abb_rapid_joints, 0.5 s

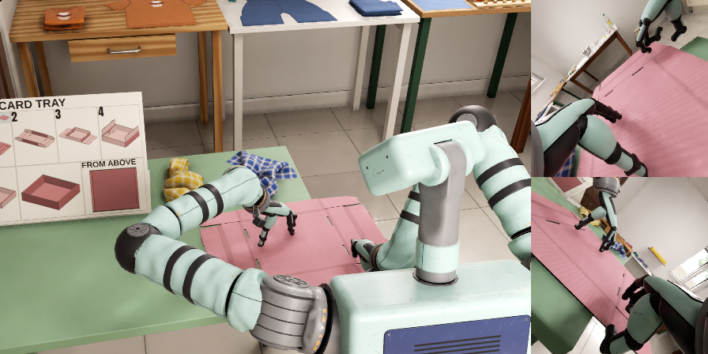R joints 140 23 -119 136 -164 96 -57, 432 1 16, 27 3 -96, 96 9 27, 30, tips 13 10 91, 13 68 91, 5 37 63. L joints 79 72 -60 107 113 -61 0, 556 165 24, -1 0 -100, -42 91 1, 75, tips 13 6 105, 18 -80 107, 3 -84 105. Torso joints 125. Base. Camera -543 397 972, 81 -15 -57, -16 -99 3
T_ROB_R: MoveAbsJ [139.8,22.8,-119.1,135.9,-164.1,95.5,-57.3], vmax, fine, tool0;
T_ROB_R: g_MoveTo 29.7;
T_ROB_R: Set_thumb [12.7,10.2,90.7];
T_ROB_R: Set_index [12.9,68.1,90.9];
T_ROB_R: Set_middle [5.2,36.7,62.6];
T_ROB_L: MoveAbsJ [79.1,72.3,-60.2,106.8,113.4,-60.7,0.0], vmax, fine, tool0;
T_ROB_L: g_MoveTo 75.2;
T_ROB_L: Set_thumb [12.5,5.6,104.6];
T_ROB_L: Set_index [17.6,-80.2,106.8];
T_ROB_L: Set_middle [3.3,-84.0,105.3];
Set_torso [124.5];
Set_base [0.0,0.0,0.0];

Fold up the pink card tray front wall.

T_ROB_R: MoveAbsJ [139.7,22.7,-119.2,135.8,-164.1,95.4,-57.3], vmax, fine, tool0;
T_ROB_R: Set_thumb [12.4,10.3,90.7];
T_ROB_R: Set_index [12.7,68.2,90.9];
T_ROB_R: Set_middle [5.2,36.8,62.7];
T_ROB_L: MoveAbsJ [79.1,72.2,-60.2,106.6,113.4,-60.8,-0.1], vmax, fine, tool0;
T_ROB_L: g_MoveTo 75.7;
T_ROB_L: Set_thumb [12.7,6.0,104.5];
T_ROB_L: Set_index [17.9,-84.0,105.1];
T_ROB_L: Set_middle [3.3,-84.1,105.3];
Set_base [-1.1,0.1,0.0];
